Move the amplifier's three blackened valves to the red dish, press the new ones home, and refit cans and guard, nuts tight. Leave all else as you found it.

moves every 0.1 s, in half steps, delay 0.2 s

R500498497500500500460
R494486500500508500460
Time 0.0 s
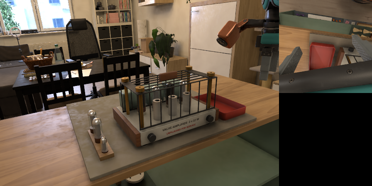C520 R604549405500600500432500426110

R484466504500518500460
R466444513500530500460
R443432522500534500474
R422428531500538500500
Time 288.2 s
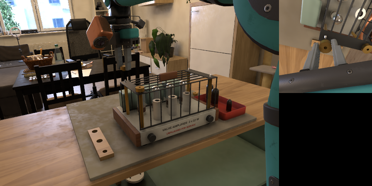C520 R488540417500600500591500458026

R499496496500424500500
hold
R500498496500488498500
hold
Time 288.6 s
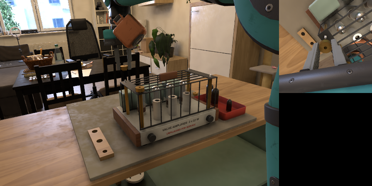C520 R488540417500600500600500508026

hold
R500512498
R500526498
R500534498
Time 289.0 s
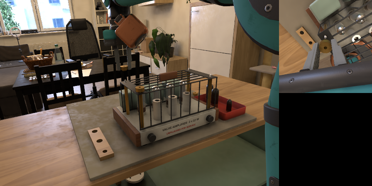C520 R488541417500600500600500510026

R500532498
R500526496
R500520496
R500516496
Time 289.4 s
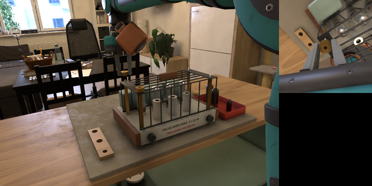C520 R488546417500600500600500510026

R500514498
R500512498
R500510498500506500500
R500504496500546500500
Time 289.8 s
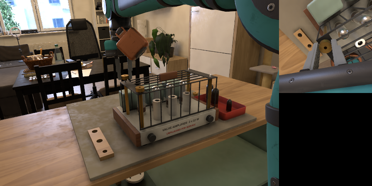C520 R488549417500600500600500510026

R500500496500590500500
R500500498500626500500
R500500498500642500500
R501500498500646500500
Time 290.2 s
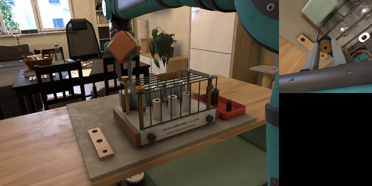C520 R488550417500600500596500473026

R501500497500648500500
R500500497500648500500
R500500497500650500500
R502498496500650500500
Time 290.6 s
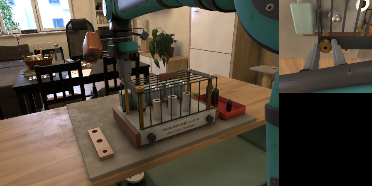C520 R488550417500600500546500411026

R501498496500650500500
R500498496500648500500
R499498496500648500500
R501498497500648500500
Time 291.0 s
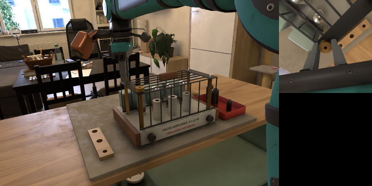C520 R488550417500600500466500406026

R501498497500650500500
R500498497500650500500
R500498497500650500500
R499498497500648500500
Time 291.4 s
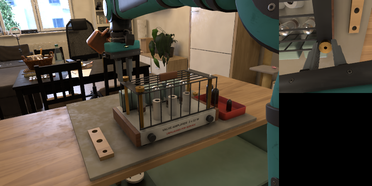C520 R488550417499600500408499461026

R501498496500648500500
R500498496500648500500
R500498498500648500500
R499498498500650500500
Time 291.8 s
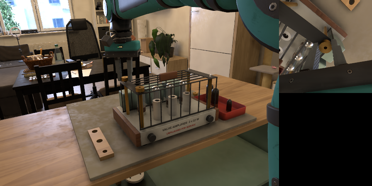C520 R488550417500600500409499541026

R500498497500650500500
R500498497500650500500
R499498497500648500500
R501498498500648500500
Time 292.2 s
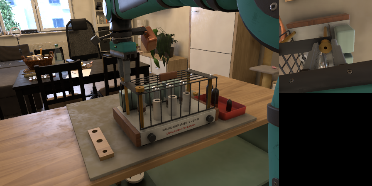C520 R488550417500600501468499595026

R500498498500648500500
R500498498500650500500
R499498498500642500500
R501498497500604500500
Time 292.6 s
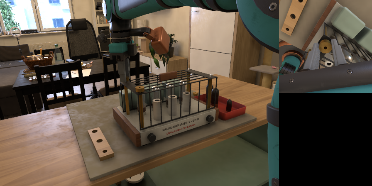C520 R488550417500600500548499588026

hold
hold
hold
R500498497500502500500
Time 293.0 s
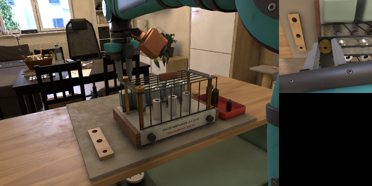C520 R488550417500600500581500558026

hold
hold
R500496497500454500510
R500496497500408500508
R500496497500368500500
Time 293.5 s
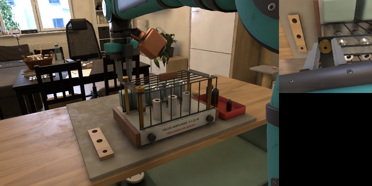C520 R488550417500600500579500561029

R500496497500354500500
R501496497500350500500
R501498497500350500500
R502498498500350502500
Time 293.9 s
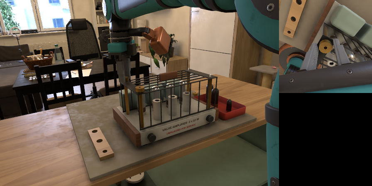C520 R488550417500600500517500599034

R500498496502348502500
R501496496502348500500
R500496496502348501500
R500496497502350501500
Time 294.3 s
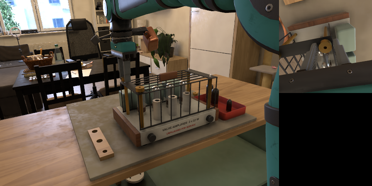C520 R488550417500600500438500578034

R500498497500350500500
R501498497501350502500
R501498498500348500500
R500496498500348502500
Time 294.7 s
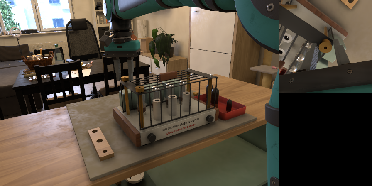C520 R488550417500600500400500507034

R500496498500348500500
R499498497499350502500
R499498497500350500500
R500498497499350501500
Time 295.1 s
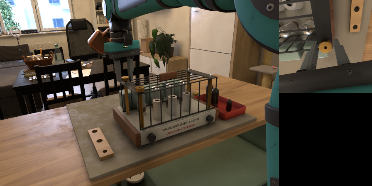C520 R488550417501600500428500430034

R501496497500348500500
R501496497498348501500
R502496498500348500500
R500498498500350500500
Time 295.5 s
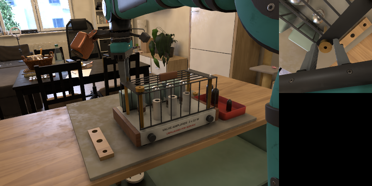C520 R488550417500600500504500400034

R500498498500350500500
R500498496498350499500
R501498496498356499500
R500498497499396498500
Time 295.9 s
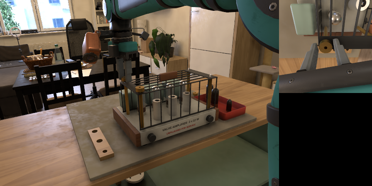C520 R488550417500600500576500436034

R501496497500440500500
R499496498
hold
hold
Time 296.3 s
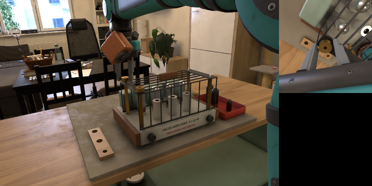C520 R488550417500600500597500476034

hold
R501498496500548500478
R501498496500594500500
R501498496500632500500
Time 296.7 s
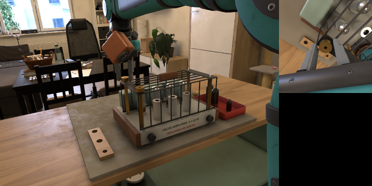C520 R488550417500600500596500473026

R501498497500646500500
R500498497500650500500
R500498497500652500500
R499498497500652500500
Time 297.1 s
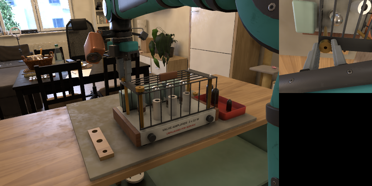C520 R488550417500600500552500415026

R499498497500652500500
R501498496500652500500
R500498498500650500500
R499498498500650500500
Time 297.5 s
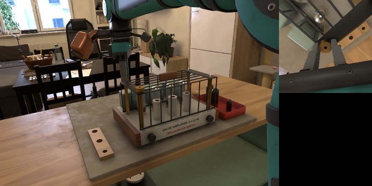C520 R488550417500600500471500404026

R501498497500650500500
R500498497500652500500
R500498497500652500500
R499498497500652500500
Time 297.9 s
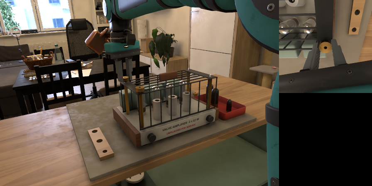C520 R488550417500600500410500457026

R500498498500650500500
R500498498500650500500
R500498498500650500500
R501498497500652500500
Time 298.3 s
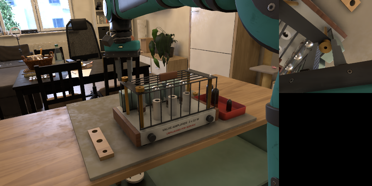C520 R488550417500600500408500538026

R501498497500652500500
R500498497500652500500
R501498498500650500500
R501498498500650500500
